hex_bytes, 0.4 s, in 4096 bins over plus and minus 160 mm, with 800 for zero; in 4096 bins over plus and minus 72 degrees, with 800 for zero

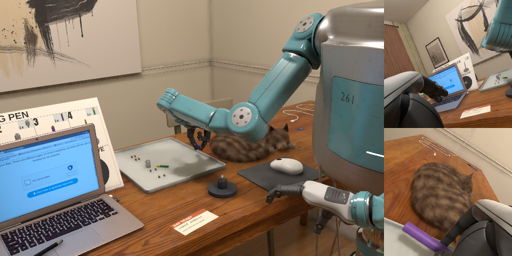R 9 469 1234, -2 98 19, 94 -4 33, 2, tips 16 34 124, 16 57 125, 6 44 63. L 202 422 693, -39 74 54, 78 58 -23, 96, tips 15 12 123, 21 -106 124, 4 -106 125. Base. Camera 535, -1 31 95, 100 4 0

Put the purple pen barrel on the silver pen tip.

6807E36E072B8BC583FFF800800800800800800800800800800800800800800800000800800800800800800800800800800800800
